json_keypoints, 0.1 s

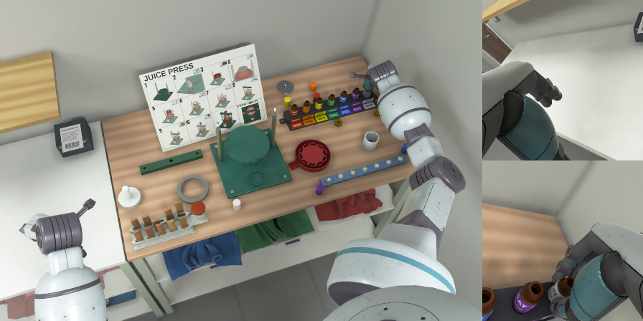R 201 -1118 63, 2 -3 -100, 8 -100 3, 18, tips 21 39 153, 34 78 155, 9 77 154. L 808 -33 291, 0 0 -100, -100 0 0, 119, tips 21 13 152, 30 -130 154, 6 -130 154. Base. Camera 157 163 1406, 23 -48 -84, -91 -41 -1
{"right": {"points": [198.9, -1113.9, 182.6, 199.4, -1098.7, 62.1, 202.7, -1136.8, 63.3], "thumb": [21.1, 38.9, 152.7], "index": [34.1, 77.9, 155.1], "middle": [9.3, 77.0, 153.7]}, "left": {"points": [807.8, -33.3, 410.6, 738.3, -33.3, 290.6, 877.3, -33.3, 290.6], "thumb": [21.4, 13.5, 151.9], "index": [29.9, -129.6, 153.6], "middle": [5.8, -130.2, 154.5]}, "base": [0.0, 0.0, 0.000]}

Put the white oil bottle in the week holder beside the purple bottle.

{"right": {"points": [198.8, -1114.0, 182.1, 200.0, -1106.1, 61.8, 202.0, -1129.5, 62.5], "thumb": [22.9, 50.7, 149.4], "index": [32.4, 69.6, 152.5], "middle": [9.1, 72.5, 151.9]}, "left": {"points": [807.9, -33.6, 410.6, 738.4, -33.6, 290.6, 877.4, -33.5, 290.6], "thumb": [21.3, 13.5, 151.9], "index": [30.0, -129.5, 153.6], "middle": [5.8, -130.1, 154.5]}, "base": [0.0, 0.1, 0.000]}
